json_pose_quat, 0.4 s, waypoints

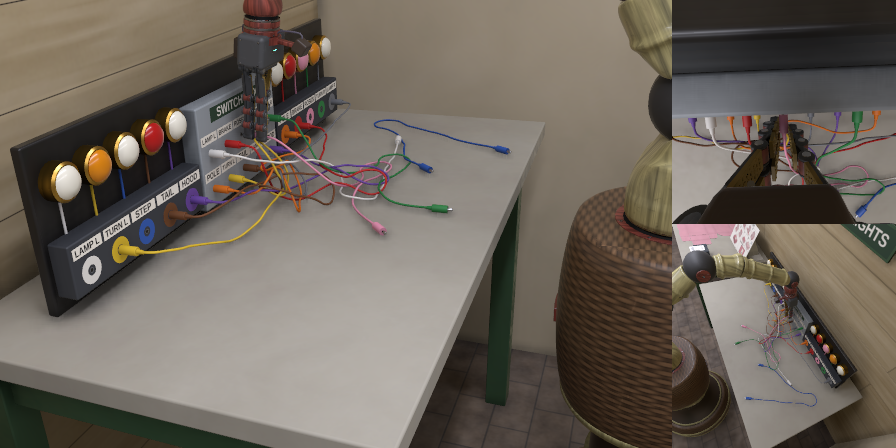R 758 -3 933, 13 0 -99, 0 -100 0, 13. Base. Camera 127 1161 1331, 35 -84 -42, -93 -37 -4
{"arm": {"position": [0.758, -0.003, 0.933], "rotation": [0.002, 0.998, 0.000, 0.065], "gripper": 0.013}, "base": [0.000, 0.000, 0.000]}

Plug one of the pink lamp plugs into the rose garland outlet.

{"arm": {"position": [0.766, -0.003, 0.934], "rotation": [0.000, 0.998, 0.000, 0.064], "gripper": 0.007}}
